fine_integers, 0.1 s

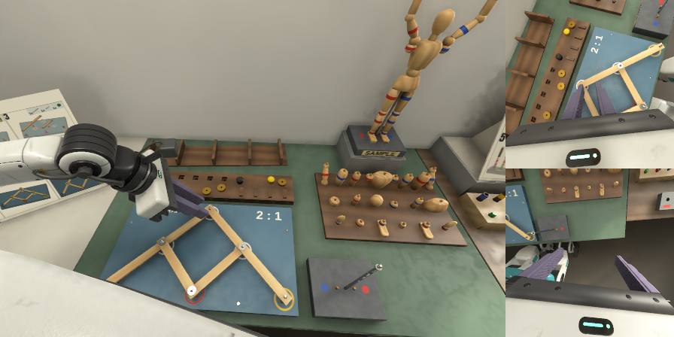R 280 -342 300, 0 0 -100, 0 -100 0, 128. L 355 214 121, 28 -34 -90, -77 -64 0, 28. Base. Head 16 50. Camera 144 21 565, 62 18 -76, 28 -96 0
27992,-34204,29992,-31408,0,0,12800,35497,21440,12123,26119,-12322,6035,2850,0,0,0,2809,8684

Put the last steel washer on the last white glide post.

28007,-34203,29961,-31416,1,0,12800,37010,26421,12224,27145,-10559,6271,2850,-7,-2,1,2805,8681
